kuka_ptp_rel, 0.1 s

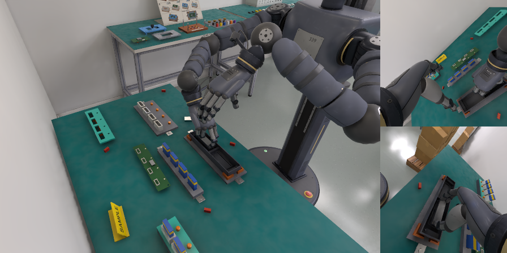R joints 73 12 -80 64 102 -64 -54, 566 55 49, 0 0 -100, -14 99 0, 61, tips 13 10 124, 25 84 126, 7 87 125, -10 42 56, -22 42 51. L joints 78 36 -56 103 53 -97 52, 591 158 251, 0 0 -100, -100 0 0, 96, tips 15 12 123, 21 -106 124, 4 -106 125, -13 -107 122, -28 -104 102. Torso joints 648. Base. Camera 902 614 646, -33 -69 -64, -90 43 1

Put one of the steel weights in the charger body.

R: PTP_REL {A1 -0.18, A2 0.14, A3 -0.06, A4 0.18, A5 -0.23, A6 0.33, A7 0.34}
R: GRIP(46.0)
